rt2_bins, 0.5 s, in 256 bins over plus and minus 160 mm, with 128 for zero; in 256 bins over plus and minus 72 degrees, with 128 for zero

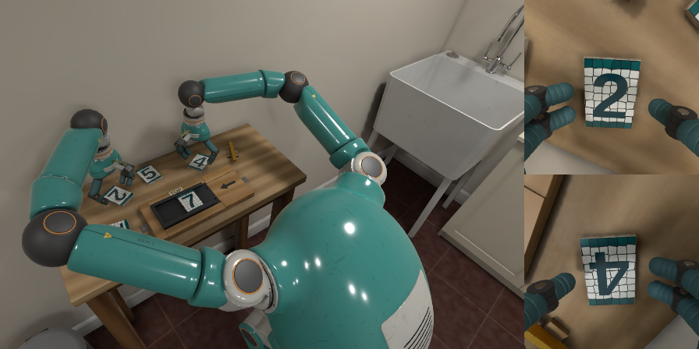R 537 18 26, 0 -1 -100, 90 43 0, 62, tips 0 -40 140, 12 39 141, -12 39 141. L 570 278 27, 1 0 -100, -39 92 -1, 63, tips 0 41 139, 12 -39 140, -12 -39 140. Base. Camera -91 422 715, 46 -53 -71, -70 -71 8

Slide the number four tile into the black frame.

0 129 126 113 128 127 128 155 128 132 122 128 121 120 128 121 120 128 128 128 128 128 128 129 128 128 128 128 128 128 128 128 128 128 128 128
